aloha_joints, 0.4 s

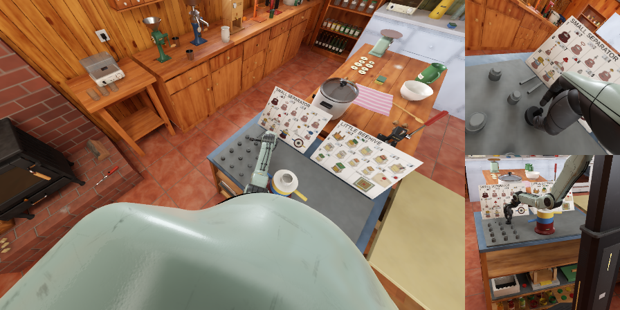R joints -12 25 62 -7 -46 10, 747 146 61, 7 1 -100, 99 9 7, 16, tips 19 31 148, 20 80 150, 8 52 89, -14 48 80. Torso joints 786. Base. Camera 89 34 941, 45 26 -85, 50 -87 0
[-0.212, 0.429, 1.088, -0.113, -0.807, 0.174, 0.14, 0.019, 0.031, 0.148, 0.020, 0.080, 0.150, 0.008, 0.052, 0.089, -0.014, 0.048, 0.080, 0.786, 0.000, 0.000, 0.000]

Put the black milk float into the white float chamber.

[-0.212, 0.428, 1.089, -0.114, -0.807, 0.175, 0.07, 0.019, 0.036, 0.148, 0.021, 0.075, 0.150, 0.008, 0.053, 0.088, -0.014, 0.048, 0.080, 0.786, 0.000, 0.000, 0.000]
